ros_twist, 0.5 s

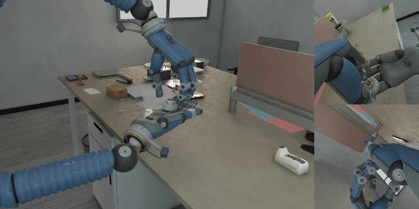R 834 333 351, 17 49 86, 25 82 -52, 46, tips 92 165 119, 46 229 155, 8 245 162, -31 231 155. L 805 367 294, -2 4 -100, -95 31 3, 61, tips 26 -32 198, 42 -119 200, 11 -118 199, -18 -64 107. Camera 968 -557 625, -21 91 -37, 97 23 2

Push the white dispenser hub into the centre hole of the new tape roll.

right_twist: {linear: {x: 0.000, y: 0.000, z: 0.000}, angular: {x: 0.00, y: 0.00, z: 0.00}}
right_gripper: {position: 0.046}
right_thumb: {thumb_x: 0.000, thumb_y: 0.000, thumb_z: 0.000}
right_index: {index_x: 0.000, index_y: 0.000, index_z: 0.000}
right_middle: {middle_x: 0.000, middle_y: 0.000, middle_z: 0.000}
right_ring: {ring_x: 0.000, ring_y: 0.000, ring_z: 0.000}
left_twist: {linear: {x: 0.000, y: 0.003, z: -0.034}, angular: {x: 0.01, y: 0.00, z: 0.00}}
left_gripper: {position: 0.063}
left_thumb: {thumb_x: 0.000, thumb_y: 0.000, thumb_z: 0.000}
left_index: {index_x: 0.000, index_y: 0.000, index_z: 0.000}
left_middle: {middle_x: 0.000, middle_y: 0.000, middle_z: 0.000}
left_ring: {ring_x: 0.000, ring_y: 0.000, ring_z: 0.000}
